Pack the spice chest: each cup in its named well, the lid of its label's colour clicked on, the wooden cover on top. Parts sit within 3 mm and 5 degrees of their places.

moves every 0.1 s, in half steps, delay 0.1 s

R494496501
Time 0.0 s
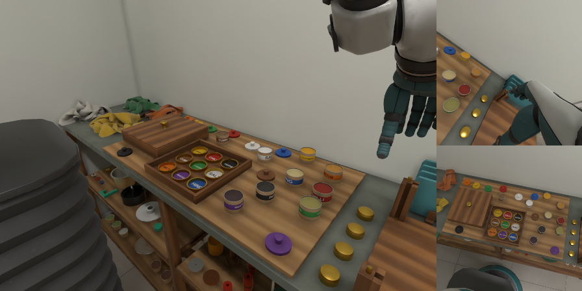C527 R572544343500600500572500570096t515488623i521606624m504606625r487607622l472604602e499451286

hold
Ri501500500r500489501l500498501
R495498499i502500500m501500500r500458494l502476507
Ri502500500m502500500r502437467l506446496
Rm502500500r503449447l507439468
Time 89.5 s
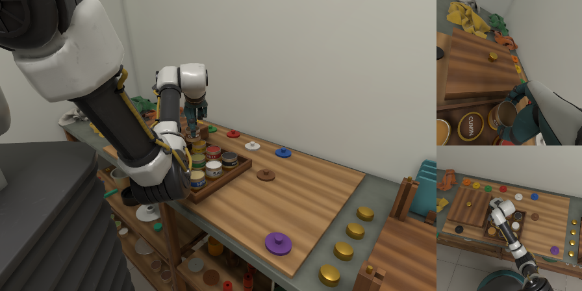C527 R471583440500600500485500599043t515516624i524574625m507574625r490542556l478542551e467565346

R463540464500496500500
R479540480
R492530491498498501500
R496516498
hold
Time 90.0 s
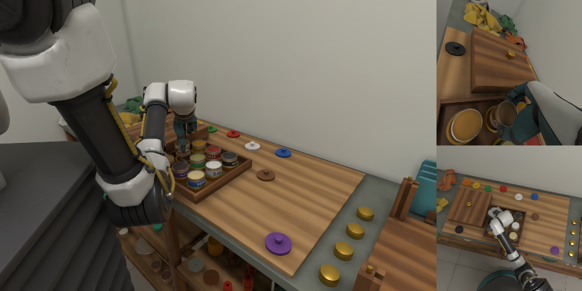C527 R467591436500600500484500599043t515516624i524574625m507574625r490542556l478542551e463568339

hold
hold
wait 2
R500496500
hold
R498498501
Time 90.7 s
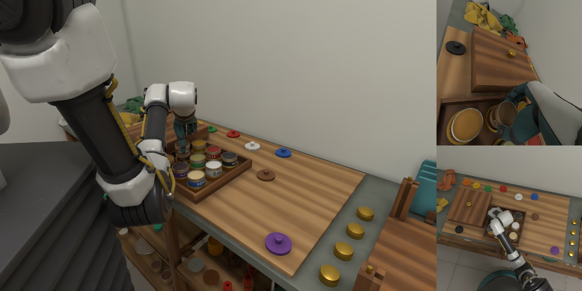C527 R467591436500600500484500599043t515516624i524574625m507574625r490542556l478542551e463568339

hold
R497496499
hold
R499502498
R501510497
R501516497
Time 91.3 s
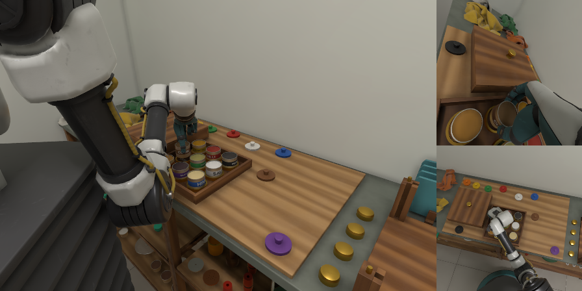C527 R468593437500600500484500599043t515516624i524574625m507574625r490542556l478542551e463568339

R499518498
R497516499
R497514499
hold
hold
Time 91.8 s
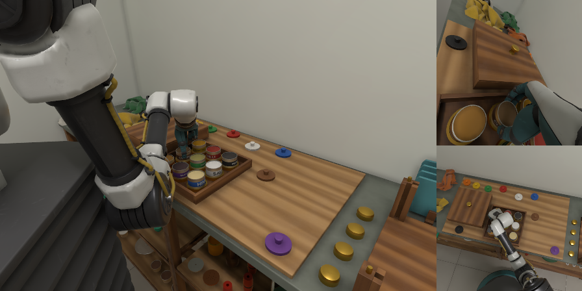C527 R468597437500600500484500599043t515516624i524574625m507574625r490542556l478542551e463568337

hold
Rt501511499i499495500m500495499
Rt501500500i500499500m500499500
R499494498t500498500i500502500m500502500
R499490498t500496500i500504500m500504500
R497484499t499493500i500509500m500510500r500499502l500499501
R497478499m500509500r501497503l501497503
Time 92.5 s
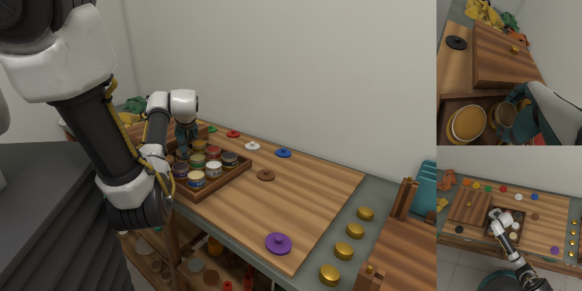C527 R468595436500600500484500599053t515511625i524579626m507579625r490542556l478541551e463568338

R497470499t500497500m500506500r500499506l501498505
R499464498r500500504
R499474498t500501500i499500500r500499503l500500502
Rt500501500r500500502l500500502
Rr500500502
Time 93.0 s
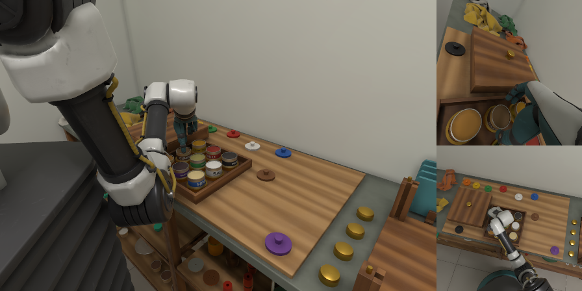C527 R468590436500600500484500599061t515509625i523584625m507585625r490540563l478539557e463568339

Rr500500502
Rr500500502l501500502
Rr500500502
R506494503t500512500i500488500m500488500l500500502
R521490509l500500501
R543488514502502499500t500511500i500489500m500489500
R561490522t500503500
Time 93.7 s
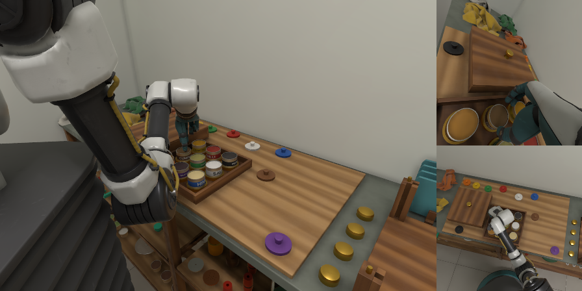C527 R471589438500600500484500599040t515519625i524574626m507574626r490540566l478539559e469566341

R577492529500502500500t500503500
R589492534500504500500t500504499i500497499m500497499
R597494536t500500499i500499500m500499500
R596496535500504500500t500501500i500501500
R594496536m500501500
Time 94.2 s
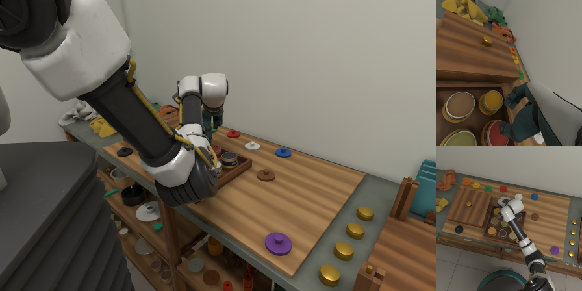C527 R494588446500600500486500599032t515523624i523569625m507570625r490540566l479539559e488558347

R594496536502504499500i500501500
R597500536
R596506535502502499500
R587514531502502499500
R570520524502504499500
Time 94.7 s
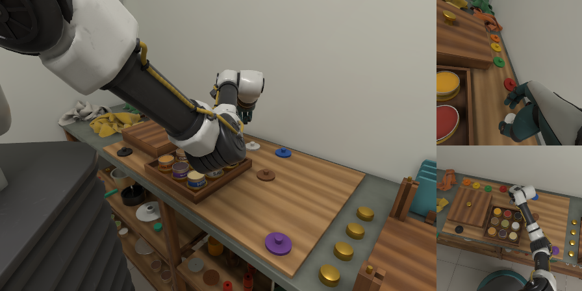C527 R522590457499600500489500599033t515523624i524571625m507571625r490540566l479539559e497546359

R547522517
R526522508
R508516502
hold
hold
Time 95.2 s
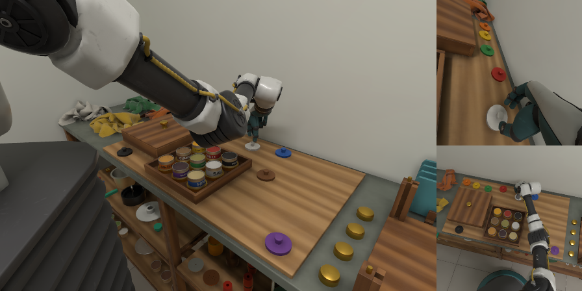C527 R530596460500600500490500600033t515523624i524571625m507571625r490540566l479539559e497541365

R498496497
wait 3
R498496497
R497496495
hold
hold
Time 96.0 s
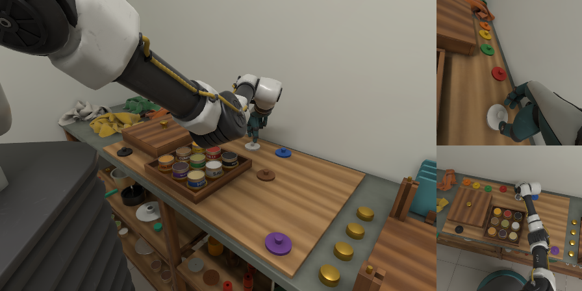C527 R530596459500600500490500600033t515523624i524571625m507571625r490540566l479539559e497542365

hold
R497508499t500505500i500495500m500495500
R496522500
R495524499t500505500i500495500m500495500
R496518498t500505500i500495500m500495500
R498510497t500504500i500495500m500495500
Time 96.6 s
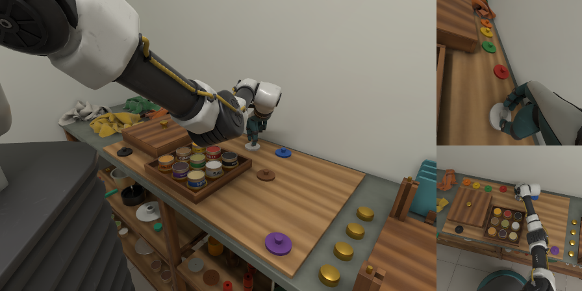C527 R530600460500600500490500600022t515528624i524566625m507565625r490540566l479539559e496541366

R498502497t500504500i500495500m500495500
Rt500504500i500495500m500495500
Rt499505500i500494500m500495500
Rt499500500i500500499m500495500
Rt500505498i500498499m500499499
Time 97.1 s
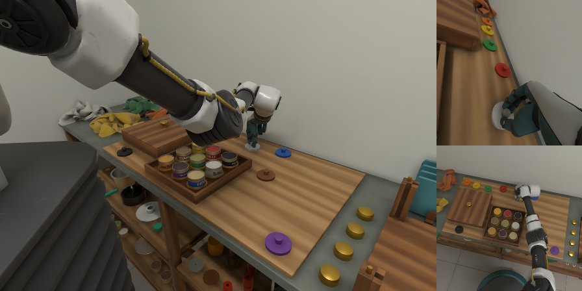C527 R530602460500600500490500600012t515532625i524559626m507559626r490540566l479539559e495541366

Rt502511496i499496498m499497498r500501498l500500498
Rt502515495i499493498m499496497r500500497l501500497
Rt501511497i499494498
R496496498r500500497l501501497
R496492498r500500497
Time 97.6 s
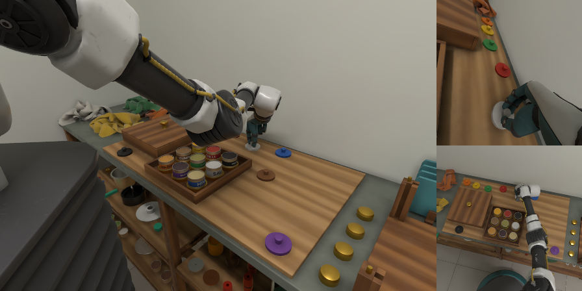C527 R530602460500600500490500600010t515534624i524559625m506558625r490540562l479539556e495541366

R496478498l500501498
R496460493t502511497r500500497l500500498
R487440482i498494498l500500498
R476432466t502512496m500495498r500501497l500501498
R463438448i499493498l500501498
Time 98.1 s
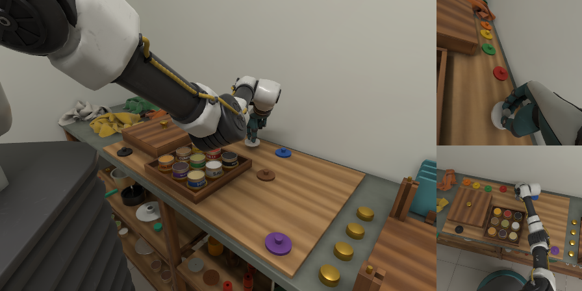C527 R528593458500600501490499600010t515534624i524559625m506558625r490540559l479540553e499545359

R452452433t502514496i499492498m500494498
R443466422498500501500r500501499l500501499
R438476416
R434486413r499501499
R434494413
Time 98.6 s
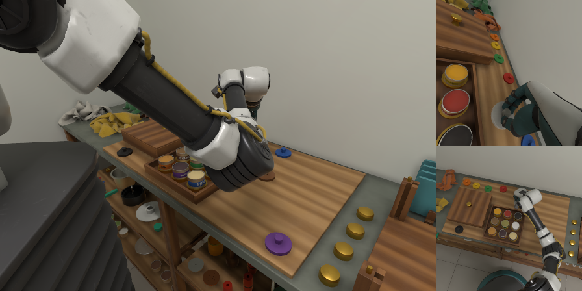C527 R514583439501600500491500600010t515534624i524559626m506558625r490542557l478542551e508550334

R434498413
R434498413
R442498423
R451498436
R464498454
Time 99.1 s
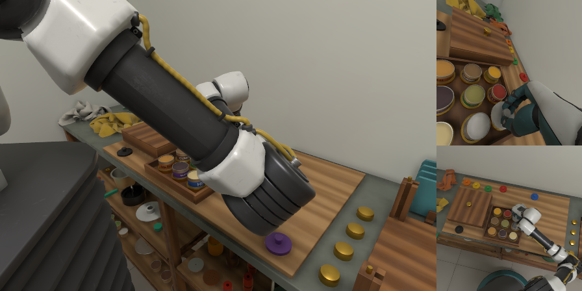C527 R498583417500600500491500600010t515534624i524559626m506558625r490542556l478542551e514546313

R476498470
R488498486
R494500497
hold
hold
